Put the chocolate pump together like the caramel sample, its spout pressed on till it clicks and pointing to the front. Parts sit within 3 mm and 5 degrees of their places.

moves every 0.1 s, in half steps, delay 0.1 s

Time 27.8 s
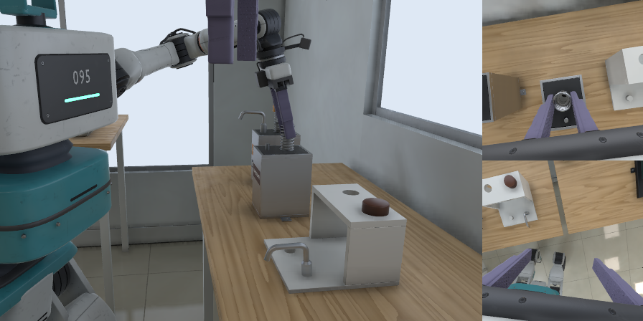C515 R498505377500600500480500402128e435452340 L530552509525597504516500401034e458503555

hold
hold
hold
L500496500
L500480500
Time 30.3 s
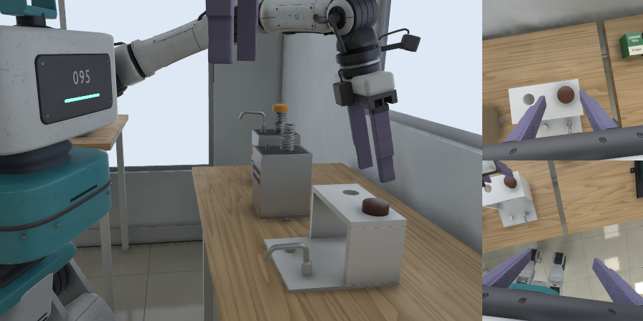C515 R498505377500600500480500402128e435452340 L560554429525597505516501401070e497487485

L502516498
L500504500
hold
hold
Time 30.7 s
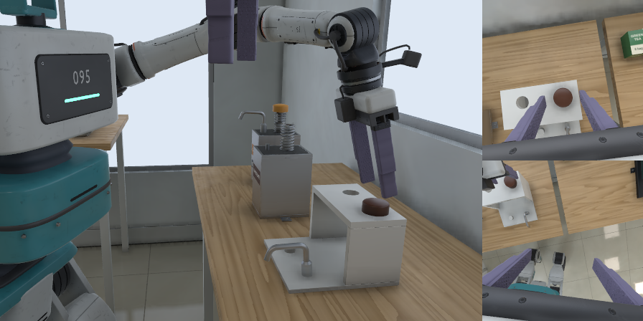C515 R498505377500600500480500402128e435452340 L560559428525597504516500401070e498489485

hold
L500512500
L500524500
L500534500
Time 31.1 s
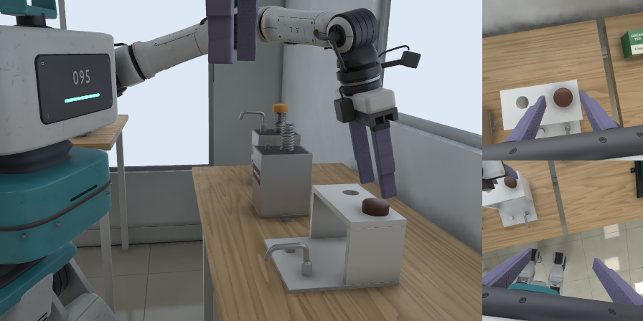C515 R498505377500600500480500402128e435452340 L560560428525597504516500401070e498490485

L500536500
L500530502
L500520500
L500510500
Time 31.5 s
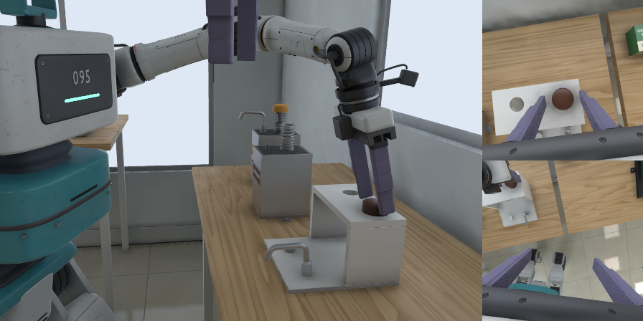C515 R498505377500600500480500402128e435452340 L560567428525597504516500401070e499493485

hold
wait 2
L500500500500500500466
hold
hold
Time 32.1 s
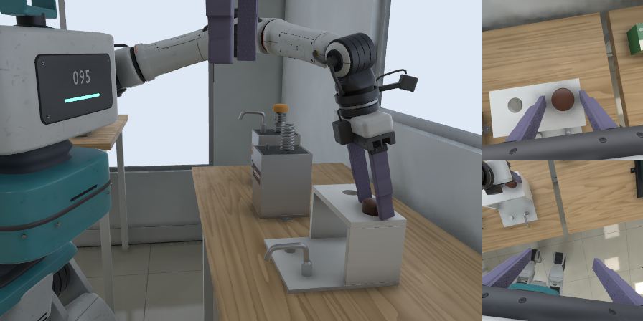C515 R498505377500600500480500402128e435452340 L560568428525597504516500401070e499493486

hold
hold
hold
L500492500
L500478500
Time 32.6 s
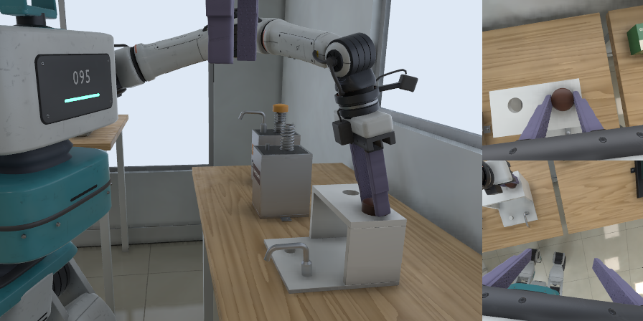C515 R498505377500600500480500402128e435452340 L560568428525597504516500401044e499493486

L500456498500500500490
L500434498
L500416500
L500404500
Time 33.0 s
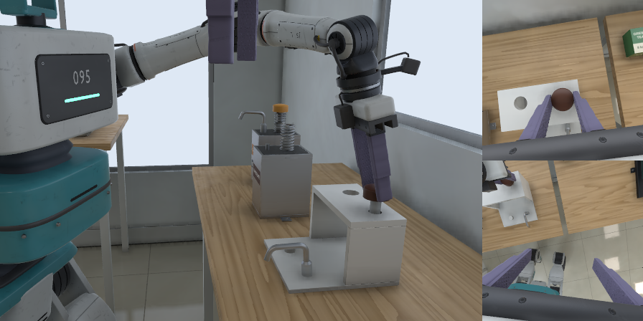C515 R498505377500600500480500402128e435452340 L560559428525597504516500401044e498490485

L500400502
L500398500
L496400509e477458485
L488406526
